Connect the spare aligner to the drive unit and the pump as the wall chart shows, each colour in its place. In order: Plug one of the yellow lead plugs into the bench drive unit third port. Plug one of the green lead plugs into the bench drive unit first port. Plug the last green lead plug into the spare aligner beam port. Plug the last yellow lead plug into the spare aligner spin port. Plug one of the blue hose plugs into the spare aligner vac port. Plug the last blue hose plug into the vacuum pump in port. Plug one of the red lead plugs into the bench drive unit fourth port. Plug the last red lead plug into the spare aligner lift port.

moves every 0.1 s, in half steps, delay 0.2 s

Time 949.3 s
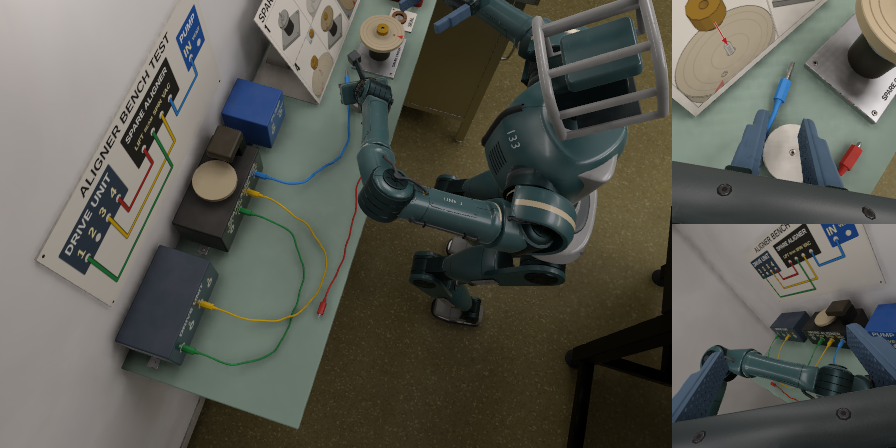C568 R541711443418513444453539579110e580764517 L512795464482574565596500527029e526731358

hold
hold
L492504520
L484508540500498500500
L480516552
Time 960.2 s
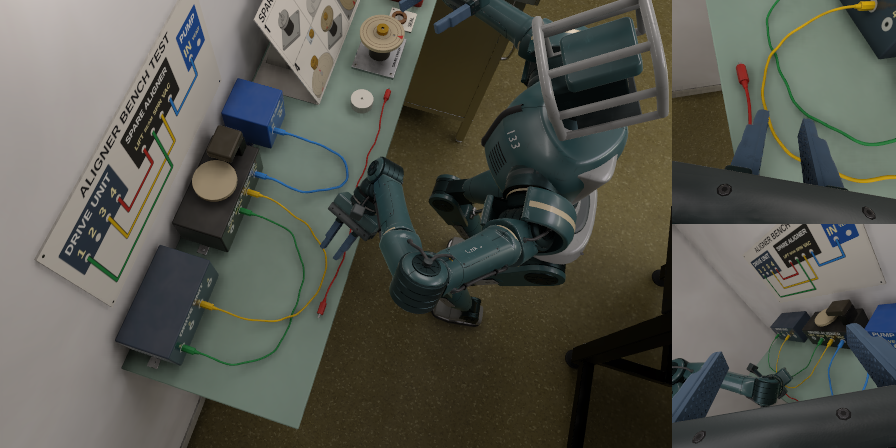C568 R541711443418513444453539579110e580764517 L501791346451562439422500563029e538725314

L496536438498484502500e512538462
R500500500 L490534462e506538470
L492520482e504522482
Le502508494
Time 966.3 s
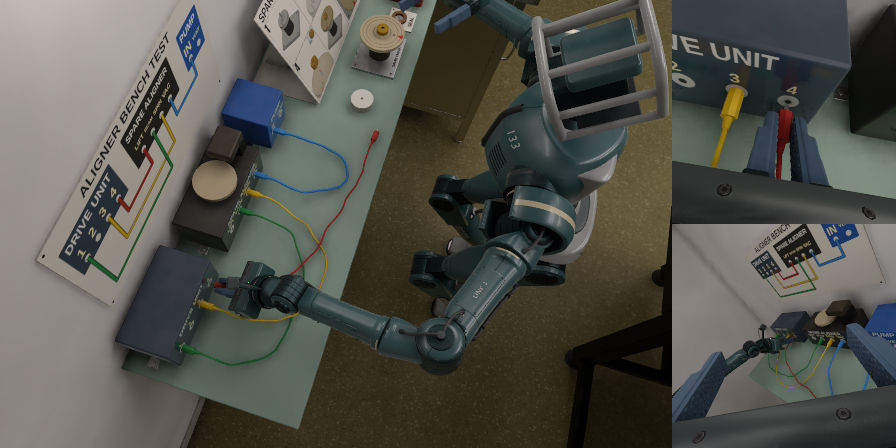C568 R541711443418513444453539579110e580764517 L439796328424560522528500596013e550749291

L488500502
L486500504
L484500504
L482500504
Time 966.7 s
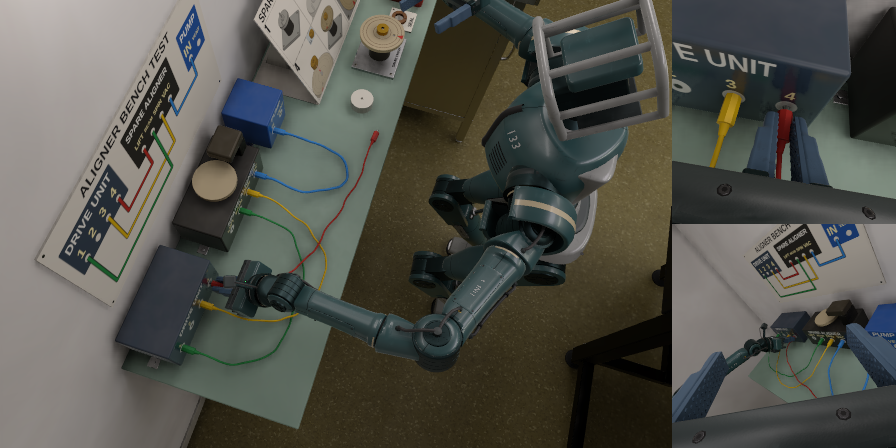C568 R542711443418513444453539579110e580764517 L438796329424561522528500596013e548748293

L480500506
L480500506500500502500
L498502500500500500500
L498500500500500502500
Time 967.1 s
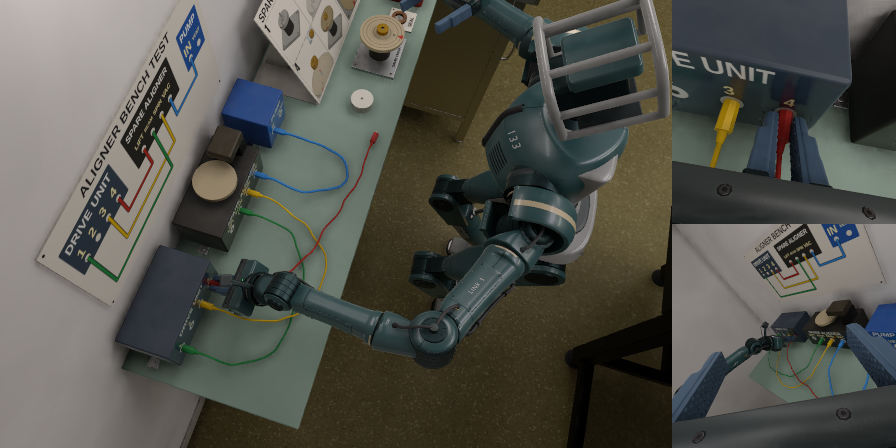C568 R542711443418513444453539579110e580764517 L436796329424561522528500596013e547748294

hold
hold
hold
hold
L500500498
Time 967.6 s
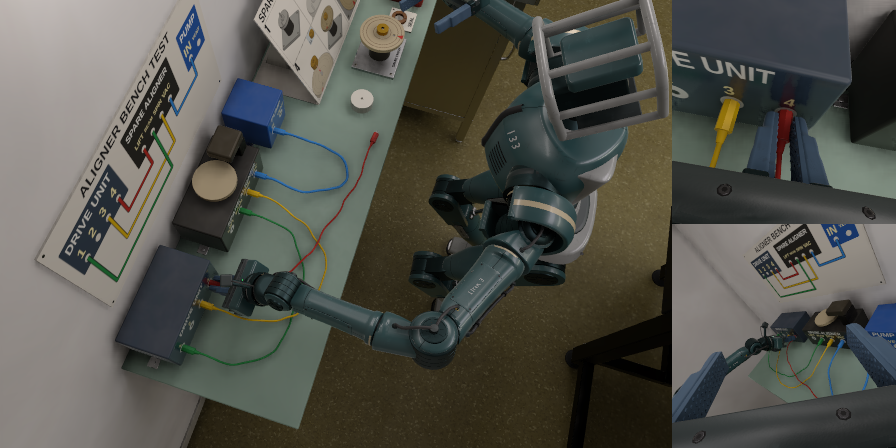C568 R542711443418513444453539579110e580764517 L436796329424561522528500596013e547748294

L504500498
hold
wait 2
L502500498500500500516
L500500498
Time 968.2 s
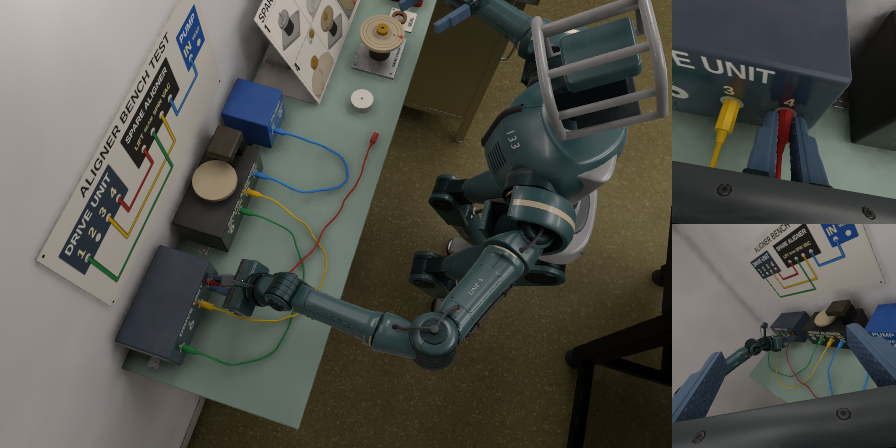C568 R541711443418513444453539579110e580764517 L436796329424561522528500596013e547748294

L500500500
hold
hold
hold
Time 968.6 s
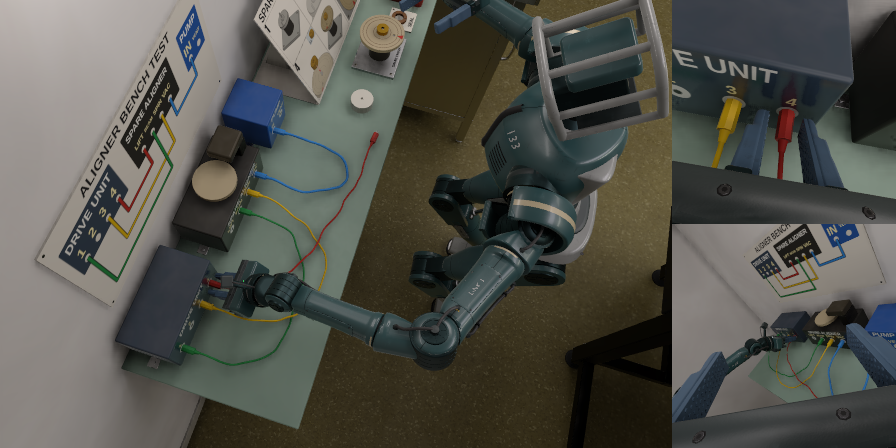C568 R541711443418513444453539579110e580764517 L436796329423560522528500596029e547748294

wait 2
L518484496500502500500
L540468498500504500500
L562462518500514500500
L574470544500528500500
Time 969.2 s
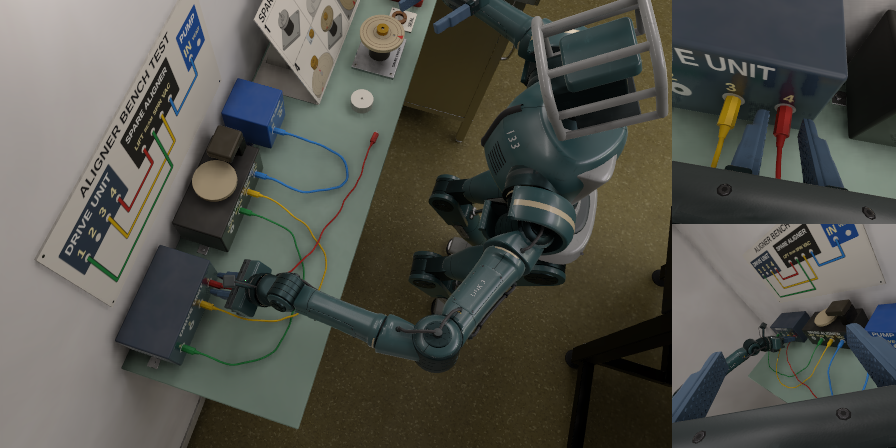C568 R541711443418513444453539579110e580764517 L439794329424561523529500596029e549748292

L574486564500534500500
L570498574500538500500
L566504580500540498500
L566504580500540498500
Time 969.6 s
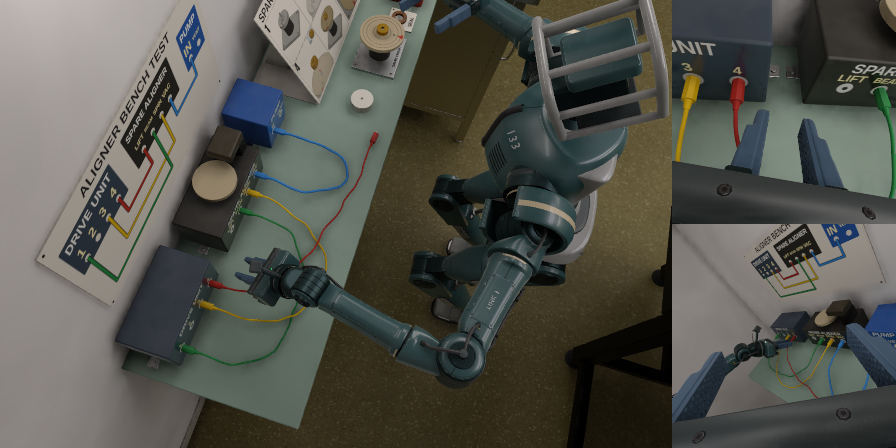C568 R541711443418513444453539579110e580764517 L454789339429560537547500588029e558750285

L568504578500540498500
L568504576500540500500
L568504576500538500500e500492502
L568504576500538498500e490494506
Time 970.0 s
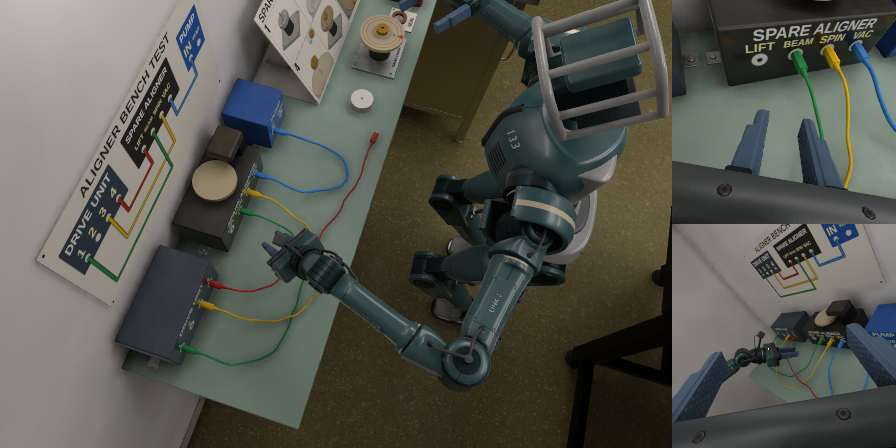C568 R541711443418513444453539579110e580764517 L468789356444561556571501571029e560752284

L566500576502540498500e486498508
L568506574502540498500e484496510
L568502574500538500500
L568502574500538500500
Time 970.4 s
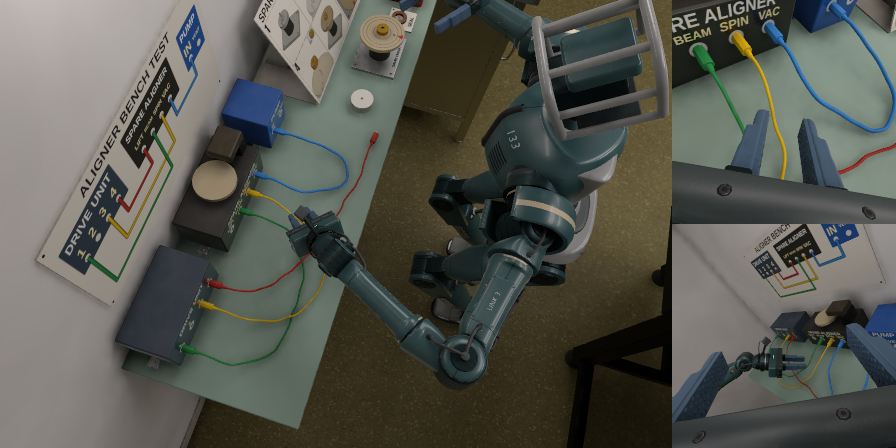C568 R541711443418513444453539579110e580764517 L483790373462561570588500547029e559751285

L570502572500540500500
L570504572500540498500
L568502572500538498500
L568502570500538500500e462488532
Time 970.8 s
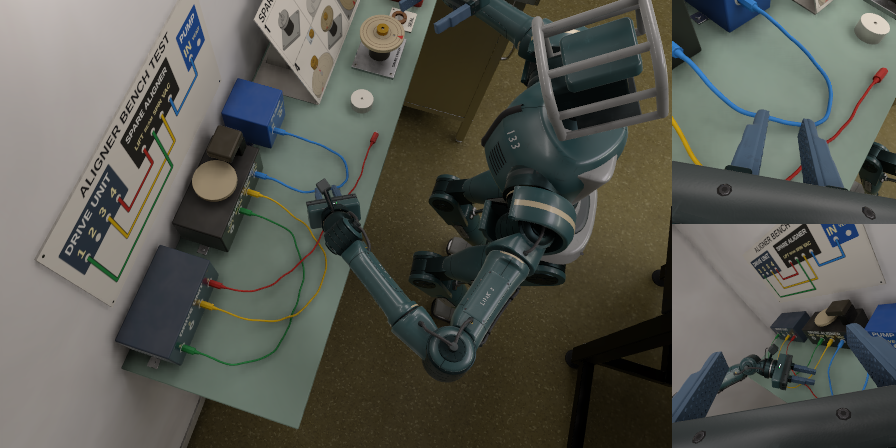C568 R541711443418513444453539579110e580764517 L498790389483561577598501520029e554750288

L570504570502538500500e458486540
L568506570502538500500
L562518572500532498500
L554530572500526498500
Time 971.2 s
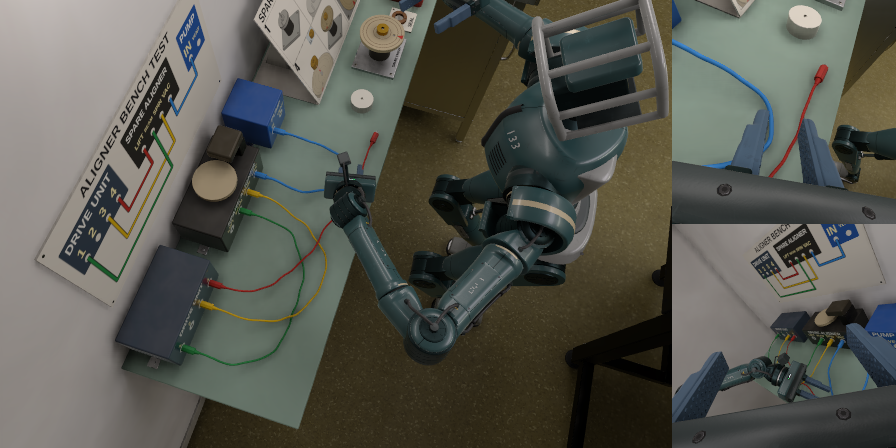C568 R541711443418513444453539579110e580764517 L513791404506561579600501492029e545748295

L536534560500516500500
L520534542
L508522520
L502508506502500500500
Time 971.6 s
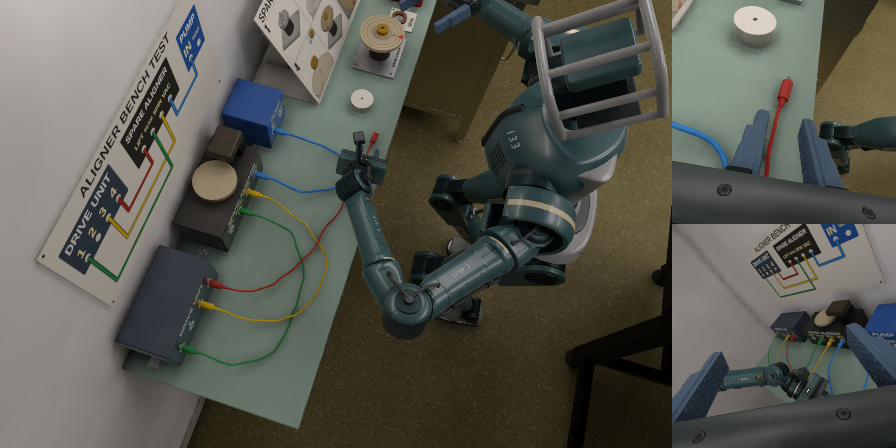C568 R541711443418513444453539579110e580764517 L522797419519562576597501475029e535748307

hold
hold
hold
hold
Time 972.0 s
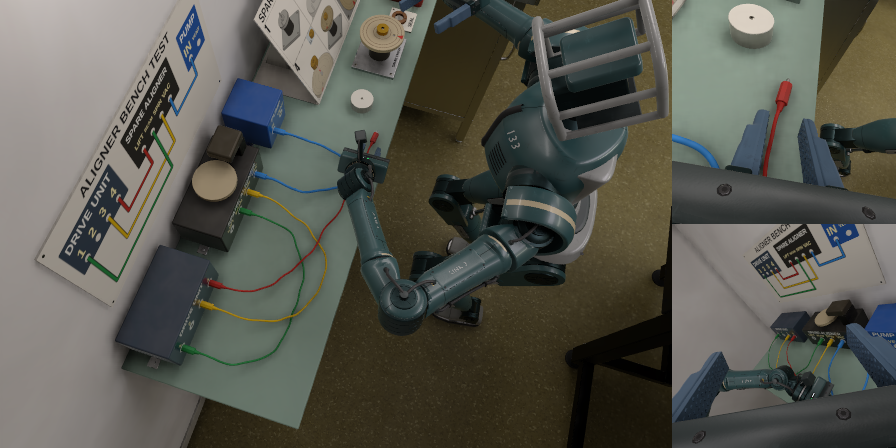C568 R541711443418513444453539579110e580764517 L523799420519561577597501475029e534749309

L502502514
L506506532500498500500
L510512544500496500500
L510514548500496500500
L508518542500496500500e480486542
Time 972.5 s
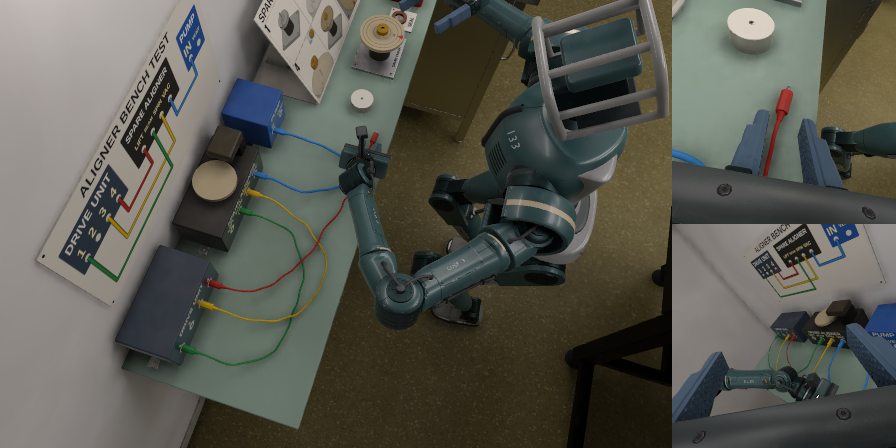C568 R541711443418513444453539579110e580764517 L524800425518561577597501476029e532749312

L508522532
L506522520
L502522510
L500514504
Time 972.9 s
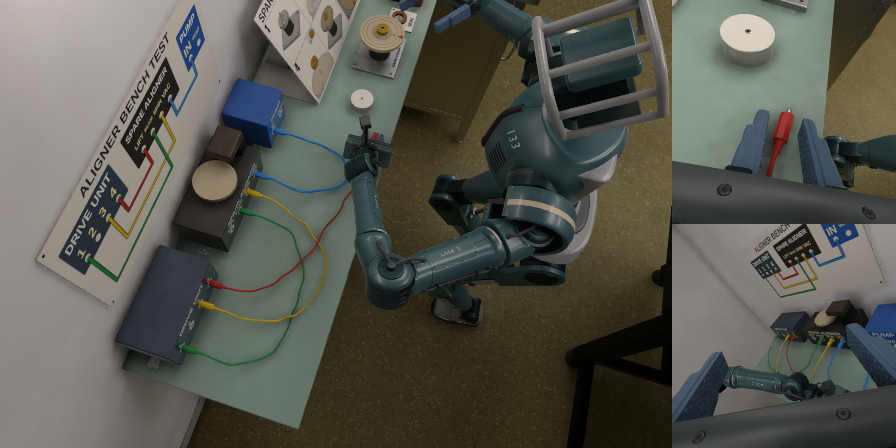C568 R541711443418513444453539579110e580764517 L525804433517561577598501478029e528747321

hold
hold
L500502500500500500471
hold
hold
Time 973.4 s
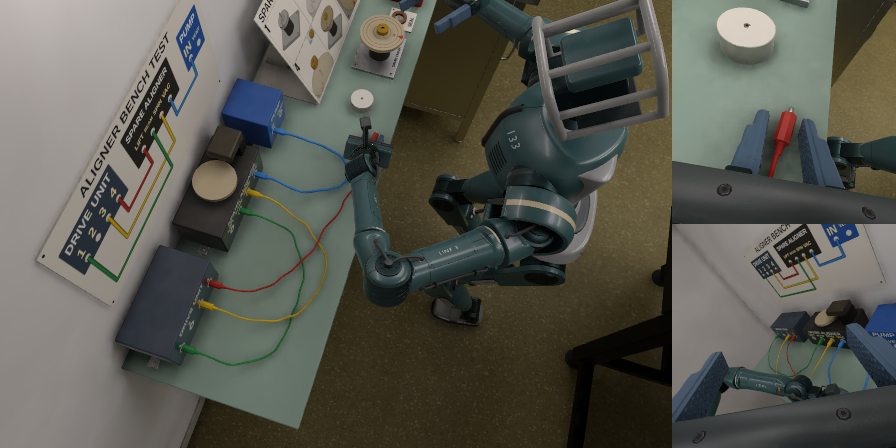C568 R541711443418513444453539579110e580764517 L525807434517561577598501478029e527748322

L496500502
hold
hold
hold
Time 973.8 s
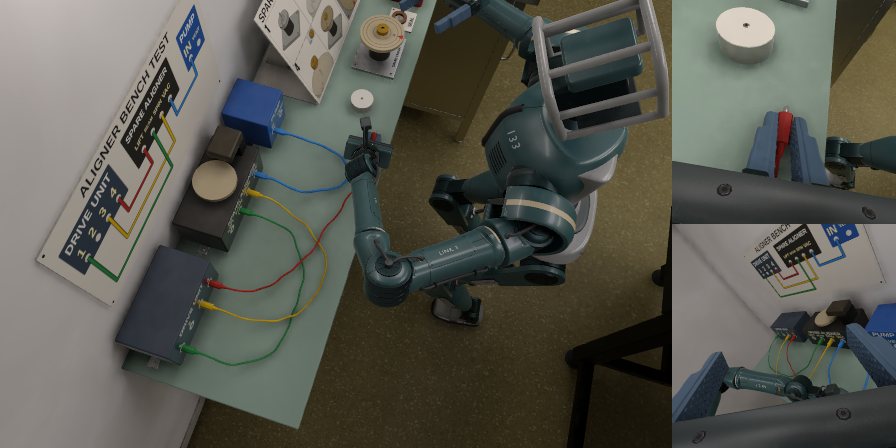C568 R541711443418513444453539579110e580764517 L525807434517561577598501478013e527748322

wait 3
L500502502
hold
hold
L500480494498500500500
L496456486494498500500
L480434472492490502500
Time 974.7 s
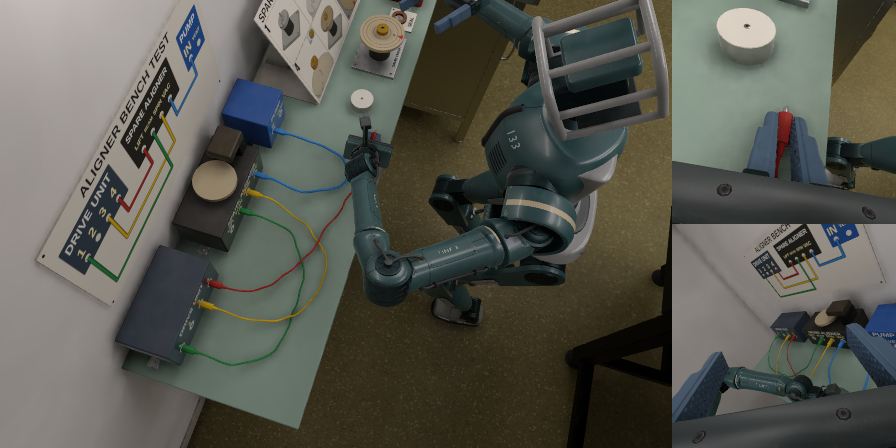C568 R541711443418513444453539579110e580764517 L525806434517561577598501478013e527749323

L464432456492480502500
L450454446494472502500
L440480442496466500500
L436494442496462500500
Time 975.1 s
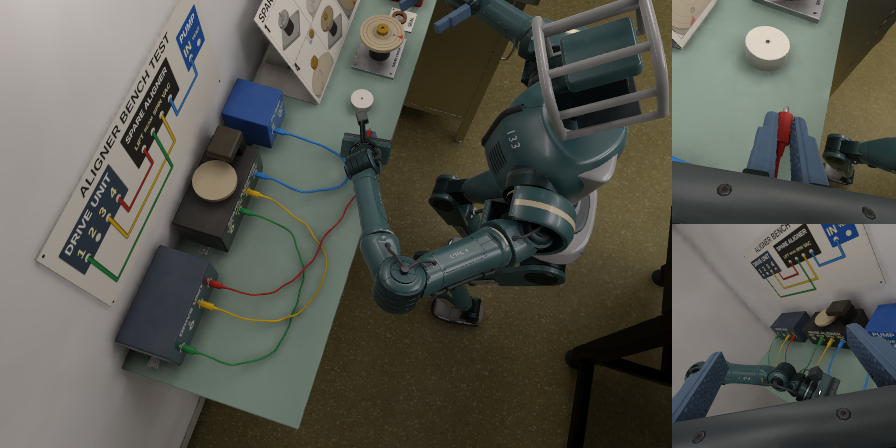C568 R541711443418513444453539579110e580764517 L520793427508565576599501489013e531739317

L434494440498462500500
L436494440498462500500e530496462
L436496440500462502500e526510464
L436496440500462502500e524518464
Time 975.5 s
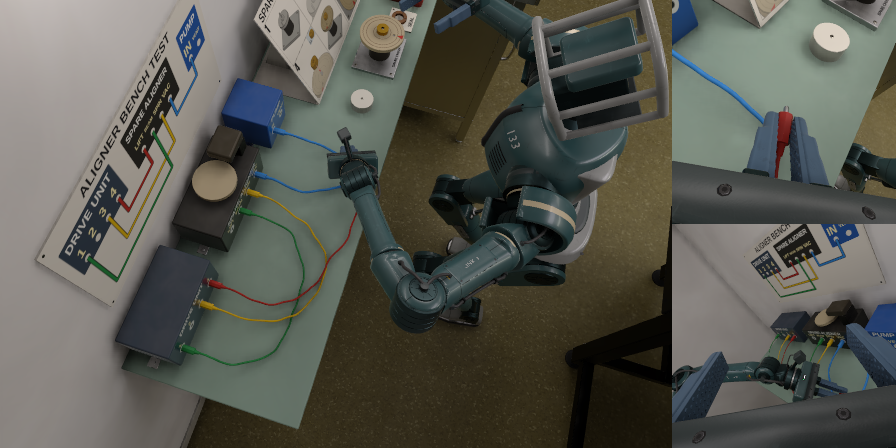C568 R541711443418513444453539579110e580764517 L507791414488566574599500516013e538734308

L438496440500462502500e522526466
L436496440502462500500e520528470
L436496440502462500500e518530472
L436496438502462502500
